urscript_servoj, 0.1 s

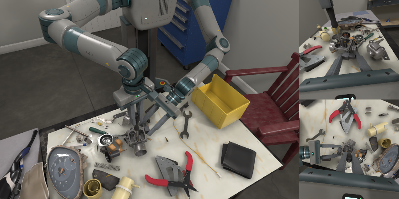R joints 101 46 -101 79 98 -89 23, 691 -377 208, 0 1 -100, 16 -99 -1, 19. L joints 61 -1 -80 69 -102 32 -22, 644 -317 50, 16 -84 -52, -98 -19 1, 54. Torso joints 652. Camera 1120 -538 815, -60 30 -74, 44 90 1
servoj([1.7626, 0.8080, -1.7561, 1.3798, 1.7122, -1.5491, 0.3954]) # right
rq_move(217) # right
servoj([1.0603, -0.0139, -1.3949, 1.2071, -1.7820, 0.5571, -0.3840]) # left
rq_move(147) # left
set_torso([0.652])

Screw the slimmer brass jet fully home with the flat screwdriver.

servoj([1.7705, 0.8093, -1.7722, 1.3849, 1.7089, -1.5415, 0.9640]) # right
rq_move(255) # right
servoj([1.0593, -0.0151, -1.3951, 1.2041, -1.7801, 0.5573, -0.3868]) # left
rq_move(159) # left
